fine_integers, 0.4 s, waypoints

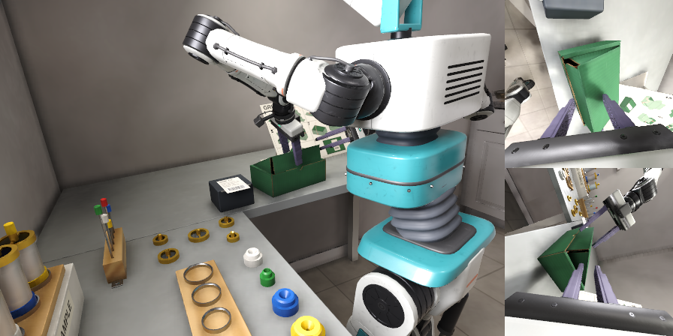R 451 -167 131, 42 88 -20, 43 0 90, 26. L 444 -10 123, 27 -39 -88, 93 -14 35, 67. Base. Camera -322 711 441, 77 -55 -32, -60 -79 -9
45117,-16680,13149,9912,22009,19700,2637,44424,-966,12342,20622,16587,-515,6739,0,0,0

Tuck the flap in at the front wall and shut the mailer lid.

45100,-16687,13048,9921,22017,19717,2637,44221,-962,9220,20668,16653,-574,6712,-7,2,0
